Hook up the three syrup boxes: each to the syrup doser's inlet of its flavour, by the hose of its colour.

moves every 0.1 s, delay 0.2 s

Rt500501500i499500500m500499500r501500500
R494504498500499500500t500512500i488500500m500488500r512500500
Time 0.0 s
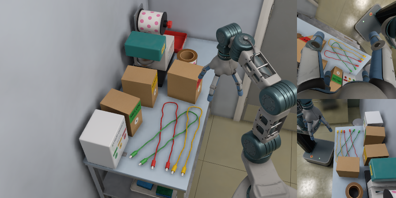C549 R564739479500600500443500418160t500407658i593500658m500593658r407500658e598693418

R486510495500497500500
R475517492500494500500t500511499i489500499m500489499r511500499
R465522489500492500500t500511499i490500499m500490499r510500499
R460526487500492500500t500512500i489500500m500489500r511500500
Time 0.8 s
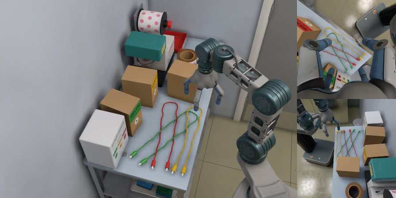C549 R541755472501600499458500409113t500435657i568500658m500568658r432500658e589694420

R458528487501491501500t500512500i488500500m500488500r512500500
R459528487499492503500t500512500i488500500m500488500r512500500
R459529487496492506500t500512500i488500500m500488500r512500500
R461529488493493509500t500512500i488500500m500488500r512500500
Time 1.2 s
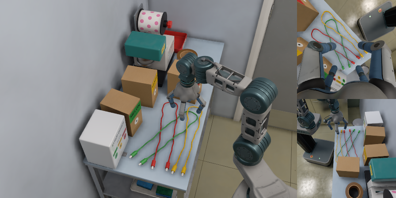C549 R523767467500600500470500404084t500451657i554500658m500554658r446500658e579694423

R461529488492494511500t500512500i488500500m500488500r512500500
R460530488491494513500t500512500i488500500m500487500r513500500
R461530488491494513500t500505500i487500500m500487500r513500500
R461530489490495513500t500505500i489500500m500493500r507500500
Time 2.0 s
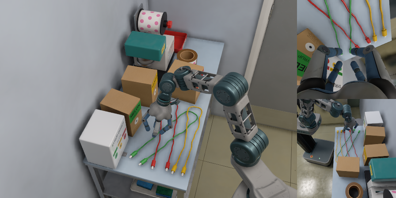C549 R488793456472593474493471405040t500471657i529500657m500530657r470500657e560703439

R464528490492496512500t500497502i504500502
R470523492494496510500
R478516495495497507500
R488509498497499505500t500499500
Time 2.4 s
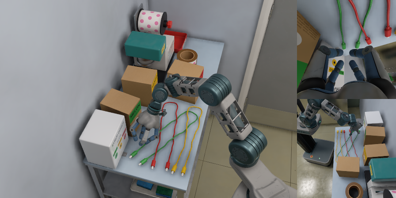C549 R473804451461584462505460408036t500472658i527500657m500527657r473500657e549714447

hold
R500500500
R500500501500500500500
hold
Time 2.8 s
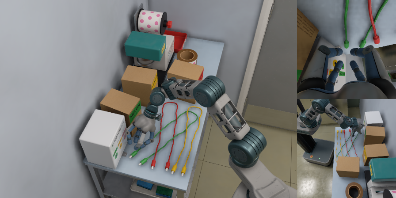C549 R469806451458581459508458409038t500471658i528500657m500529657r471500657e547717449

hold
hold
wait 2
R498504498498500502500
R496508496495499505500
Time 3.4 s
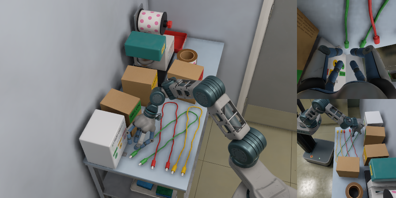C549 R469806451458581459508458409038t500471658i528500657m500529657r471500657e547717449

R494513494492498508500
R494516494491499509500
R495516495492499508500
R497516497495499505500
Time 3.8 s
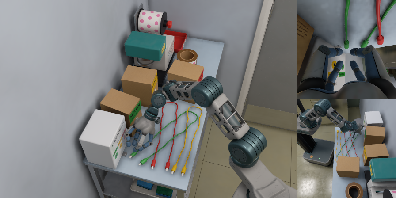C549 R467811448451572451514451414038t500471658i528500657m500529657r471500657e545724454

R498516498497500503500
R499516499t500505500i495500500m500495500r505500500
R500510500
R500505500t500505500i495500500m500495500r505500500
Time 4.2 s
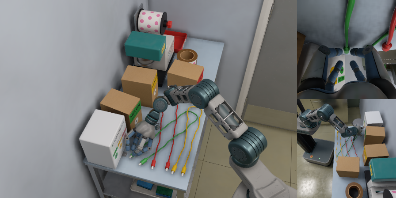C549 R466819447448567447517447417034t500474658i526500657m500527657r473500657e543731458

Rt500508496i489500495m500489495r511500495
R500501500t500515492i477500488m500477488r523500488
R500501500t500525485i463500475m500465476r535500476
R500501500t500530480i455500464m500464470r536500470
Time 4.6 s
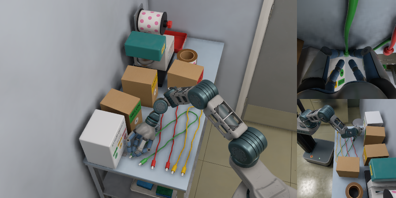C549 R466819447448567447517447417017t500479656i522500656m500515653r485500653e543732458

Rm500471475r529500475
hold
R500500500t500528482
hold
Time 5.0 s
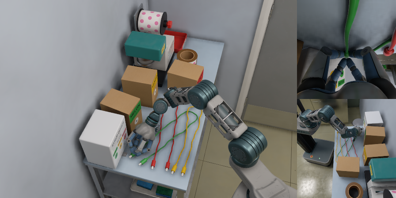C549 R466820447448567447517447417009t500480655i521500656m500508650r492500650e543732458

hold
R503489503500503500500
R506478506500507500500
R509473509500511500500
R510476510500513500500
R509482509500515499500
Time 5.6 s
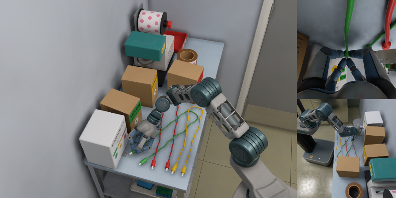C549 R468811450442567454507448415009t500480655i521500656m500508650r492500650e547724456

R509488508500517499500
R508491509500518500500
R510490511500519500500
R511489512500519500500
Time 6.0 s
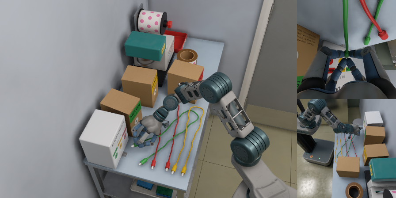C549 R471806454433567467488447416009t500480655i521500656m500508650r492500650e555714451

R510490511500518499500
R510490511500518499500
R510490512500519500500
R510489512501519500500
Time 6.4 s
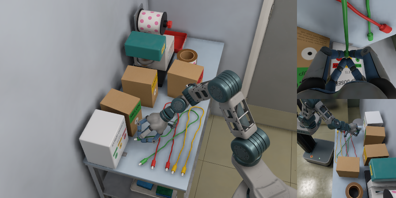C549 R476802459427567486466447422009t500480655i521500656m500508650r492500650e561706444

R510490512501518499500
R509490511500518499500
R509490512500519500500
R509490512500519500500
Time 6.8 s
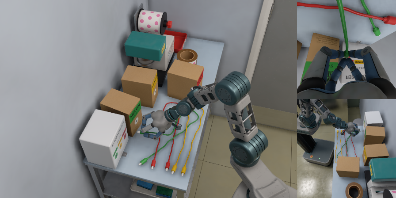C549 R480798465427568507446448434009t500480655i521500656m500508650r492500650e565700435

R509491511500518499500
R507494512500517499500
R503500513501515500500
R497514517501509500500
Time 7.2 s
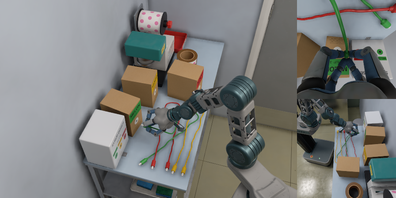C549 R484794470431568526430448451009t500480655i521500656m500508650r492500650e567696425

R490524519t500527483i456501464
R487523517
R487515511
R491506505500500500500
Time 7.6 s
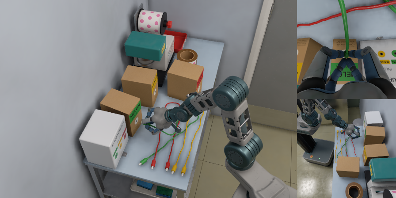C549 R481802478433568532427448456009t500480655i521500656m500508650r492500650e558700431

hold
hold
hold
hold
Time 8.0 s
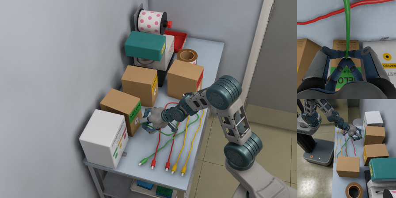C549 R479803479433568532427448457009t500480655i521500656m500508650r492500650e556701433

Ri456501463
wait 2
R496500502500501499500
R493501504499502499500
R491501504499502499500
R492500505
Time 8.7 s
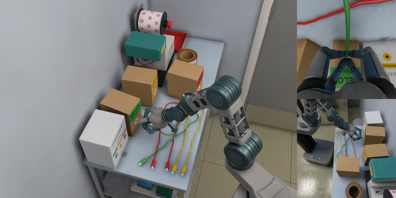C549 R478803480434568532426448457009t500480655i521500656m500508650r492500650e555702433

R492500504
R492500504
R493499503
hold
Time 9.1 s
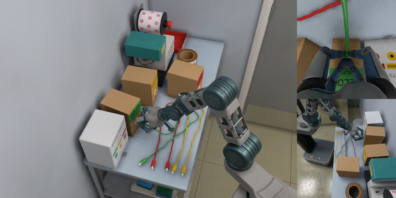C549 R475804482435569532425449459009t500480655i521500655m500508650r492500650e552703433

hold
hold
hold
hold
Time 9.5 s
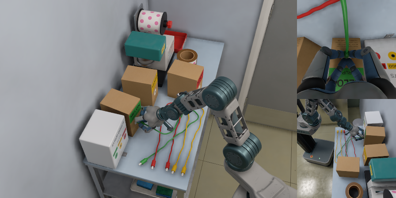C549 R474804482435569532425449459009t500480655i521500655m500508650r492500650e552703433

hold
R492499504t500527484i456501463
R487499506
R483499508
R481500509t500529481i457500465
R479500510
R476500511
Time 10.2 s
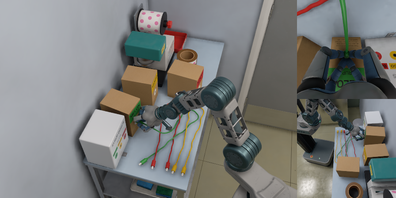C549 R472804483436570532424449459009t500480655i520500655m500508650r492500650e550704434

R476500511
R477499510
R482499508
hold
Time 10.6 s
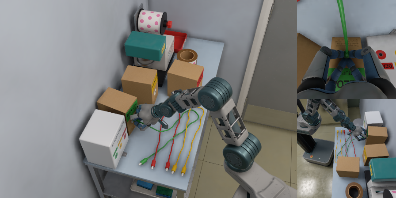C549 R467804486436570532424449460009t500480655i521500655m500508650r492500650e547706435

hold
hold
R493500502
R496500501
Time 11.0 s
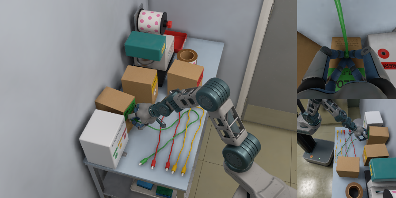C549 R466804487436570532424449459009t500480655i521500655m500508650r492500650e547707436

hold
hold
R499500499
R501500498
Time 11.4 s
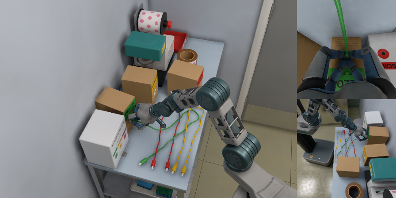C549 R466804487436569532424449459009t500480655i521500655m500508650r492500650e547706436

R502500498
hold
hold
hold
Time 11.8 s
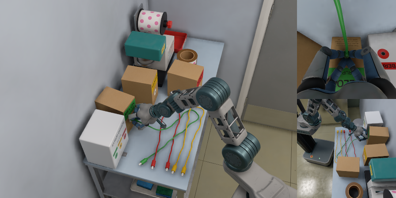C549 R466804486435569533425448459009t500480655i521500655m500508650r492500650e547706436

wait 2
R501500499t500515492i475500486m500484489r516500489
R500500499t500499500i499500500m500501500r499500500
Rt500498500i502500500m500502500r498500500
R501501499t500497500i504500500m500503500r497500500
Rt500497499i503500499m500503499r497500499
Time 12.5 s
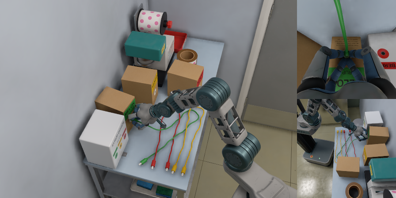C549 R466803486435568533425448459015t500477655i523500656m500511651r489500651e547706435

R503501499t500498500
R504500498t500499500m500501500r499500500
R506499497t500495502i503500501m500514507r486500507
R514495493t500499501i497500500m500508506r492500506
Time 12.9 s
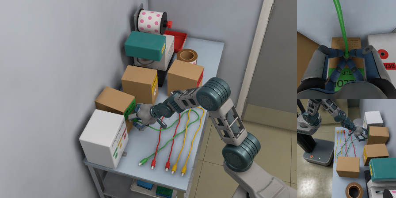C549 R467804486435569532425449459020t500474655i526500655m500514650r486500650e548706435

R522488490t500504499i490500497m500500501r500500501
R525477487500498500500t500500501i500500501m500503501r497500501
R522471486500495499500i506500502m500508502r492500502
R515480486501489499500t500496502m500509503r491500503
